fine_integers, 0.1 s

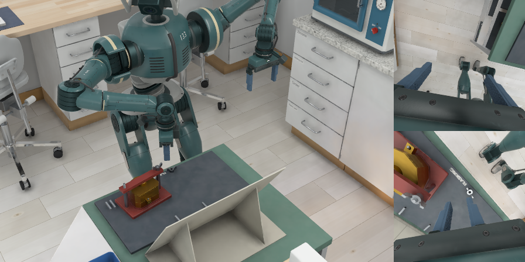R 404 -200 123, -1 -1 -100, -86 52 0, 30. L 370 254 236, 0 0 -100, 0 -100 0, 110. Base. Camera 1635 -905 1297, -66 45 -61, 57 82 -1
40431,-20005,12256,15403,-27264,91,3039,37020,25409,23648,31414,26,9,11000,0,0,0

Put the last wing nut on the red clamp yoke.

39143,-18218,8269,14895,-27574,62,3039,37029,25375,23663,31411,30,13,11000,-3,-20,-1
